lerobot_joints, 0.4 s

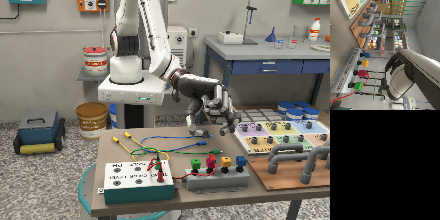R joints -27 22 117 -15 -41 -32, 690 372 163, 86 8 -51, 4 97 22, 13, tips 24 42 154, 26 91 156, 9 62 104, -14 58 89, -31 56 81. Torso joints 527. Base. Camera 1348 288 547, -90 -7 -43, -9 100 3
{"j1.pos": -27.5, "j2.pos": 22.0, "j3.pos": 117.0, "j4.pos": -14.8, "j5.pos": -41.3, "j6.pos": -32.0, "grip.pos": 10, "thumb_x.pos": 24.2, "thumb_y.pos": 42.3, "thumb_z.pos": 154.4, "index_x.pos": 25.6, "index_y.pos": 91.5, "index_z.pos": 156.5, "middle_x.pos": 8.6, "middle_y.pos": 62.4, "middle_z.pos": 104.2, "ring_x.pos": -14.0, "ring_y.pos": 58.2, "ring_z.pos": 88.7, "little_x.pos": -30.7, "little_y.pos": 55.8, "little_z.pos": 80.8, "t1.pos": 526.6, "forward.pos": 0.0, "left.pos": 0.0, "turn_left.pos": 0.0}

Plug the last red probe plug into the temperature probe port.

{"j1.pos": -31.4, "j2.pos": 21.8, "j3.pos": 107.7, "j4.pos": -9.5, "j5.pos": -11.7, "j6.pos": -43.1, "grip.pos": 9, "thumb_x.pos": 24.2, "thumb_y.pos": 43.0, "thumb_z.pos": 154.1, "index_x.pos": 24.6, "index_y.pos": 90.5, "index_z.pos": 156.5, "middle_x.pos": 8.3, "middle_y.pos": 62.5, "middle_z.pos": 104.5, "ring_x.pos": -14.0, "ring_y.pos": 58.3, "ring_z.pos": 92.6, "little_x.pos": -30.3, "little_y.pos": 55.7, "little_z.pos": 84.7, "t1.pos": 526.6, "forward.pos": 0.0, "left.pos": 0.0, "turn_left.pos": 0.0}
